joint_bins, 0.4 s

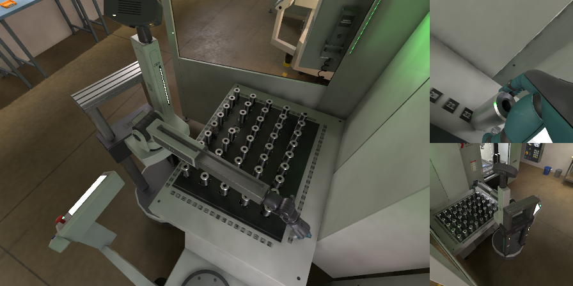R joints -11 88 323 1 -51 -2, 943 197 60, 0 0 -100, 98 22 0, 68, tips 15 7 122, 24 93 122, 6 88 123, -9 31 78, -18 32 68. Torso joints 623. Base. Camera 831 -275 1216, -40 40 -83, 71 70 0

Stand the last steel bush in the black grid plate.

127 128 133 126 130 129 156 128 130 128 128 125 128 128 125 128 128 128 128 128 128 128 128 128 128 128
